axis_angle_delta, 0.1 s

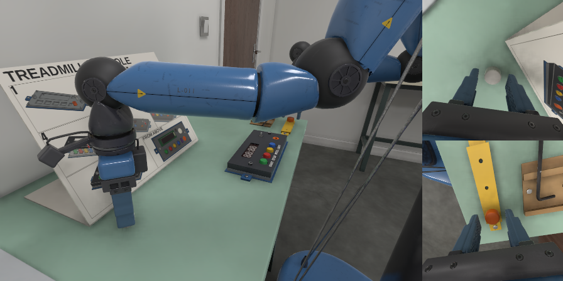R 308 -268 38, 0 0 -100, 100 -1 0, 44. L 506 416 31, 0 0 -100, 71 -71 0, 49. Base. Camera 223 675 328, 37 -83 -41, -91 -41 2

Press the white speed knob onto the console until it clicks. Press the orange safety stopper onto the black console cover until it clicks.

right position: -0.1 0.0 -1.0; rotation: -0.08 -0.98 0.17 0.1
left position: 0.0 -0.1 -1.5; rotation: 0.26 -0.96 -0.12 0.1
base: 0.0 0.0 0.0
